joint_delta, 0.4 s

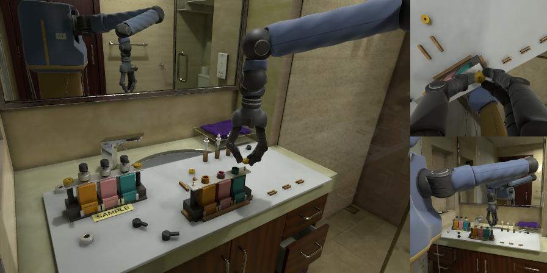R joints 114 58 -124 113 -74 6 -85, 671 -419 966, -1 -2 -100, -67 -74 3, 14, tips 0 -20 177, 15 17 178, -15 17 178. Torso joints 732. Base. Camera 192 242 1348, 67 -65 -37, -68 -73 6

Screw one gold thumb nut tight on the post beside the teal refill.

R488502500498511491502486t500507498i500495498m500495498
